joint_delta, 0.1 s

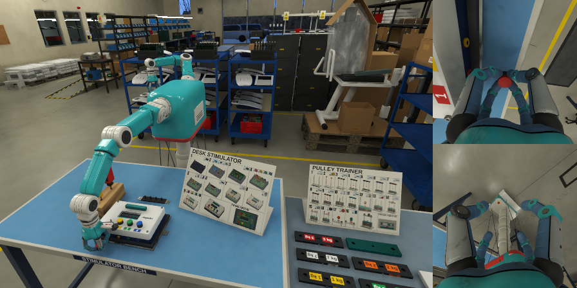R joints 110 93 -93 119 -66 90 45, 359 -359 322, -1 0 -100, -100 -1 1, 72, tips 0 -43 123, 43 0 123, 0 43 123, -43 0 123. L joints 15 95 -109 42 6 53 55, 43 846 23, 1 1 -100, -83 56 0, 15, tips 0 14 121, 14 0 121, 0 -15 121, -14 0 121. Torso joints 553. Base. Camera -577 1371 800, 22 -86 -45, -97 -23 -2

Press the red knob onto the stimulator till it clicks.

R500500500500500500500499t500500499i500500499m500501500r500500500 L540585505578441504493485t500473479i462500464m500538466r537500466 B500500500
